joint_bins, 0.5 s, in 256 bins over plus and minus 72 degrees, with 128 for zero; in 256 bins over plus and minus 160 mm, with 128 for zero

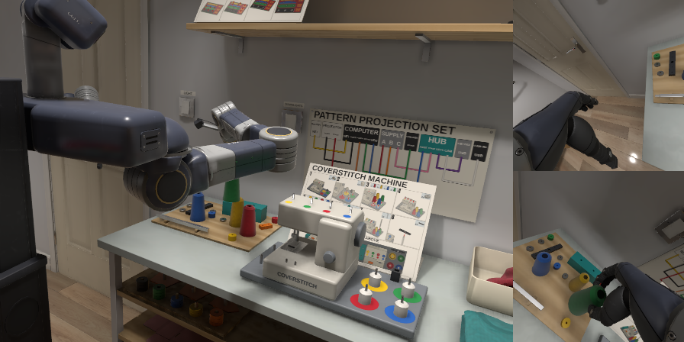R joints 29 98 -84 73 69 -72 47, 645 -129 234, 0 0 -100, 100 1 0, 34, tips 15 23 124, 24 71 125, 6 73 125, -10 43 56, -22 41 51. L joints 58 95 -72 109 -117 99 -104, 489 271 251, 0 0 -100, -86 -50 0, 96, tips 15 12 123, 21 -106 124, 4 -106 125, -13 -107 122, -28 -104 102. Torso joints 543. Base. Camera -527 -616 579, 92 31 -25, 34 -94 6

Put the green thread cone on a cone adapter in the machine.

154 134 139 132 138 122 114 52 128 128 128 128 128 128 128 128 128 128 128 128 128 128 128 128 128 128 128 128 128 128 255 128 128 128 128 128 128 128 128 128 128 128 128 128 128 128 128 128 128 128
